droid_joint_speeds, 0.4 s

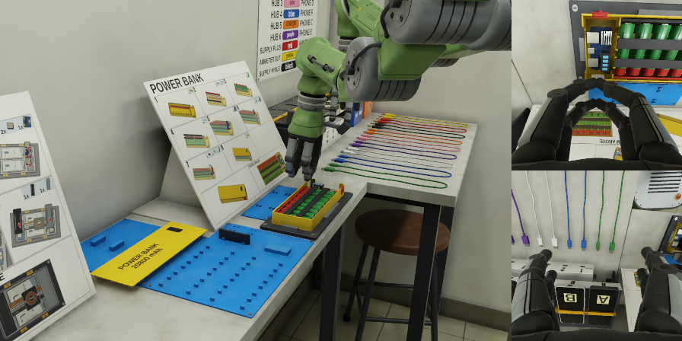R joints 52 -24 84 46 129 135 -12, 326 -513 145, 0 0 -100, 0 100 0, 126, tips 18 -74 147, 18 74 147, -18 74 147, -18 -75 146. L joints -60 39 3 51 141 108 109, 380 -283 44, 10 -1 -100, 11 99 0, 0, tips 19 4 145, 18 -5 145, -18 -6 146, -18 4 146. Torso joints 764. Base. Camera 127 829 420, 29 -90 -31, -95 -32 3

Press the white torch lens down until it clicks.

[0.00, -0.06, 0.03, 0.04, -0.01, 0.01, 0.00, 0.00, 0.000, 0.000, 0.000, 0.000, 0.000, 0.000, 0.000, 0.000, 0.000, 0.000, 0.000, 0.000, 0.15, -0.49, 0.39, 0.56, -0.31, 0.68, -0.55, 1.00, 0.000, 0.053, 0.026, 0.000, -0.063, 0.039, 0.000, -0.062, 0.039, 0.000, 0.068, 0.041, 0.002, 0.000, -0.001, -0.001]
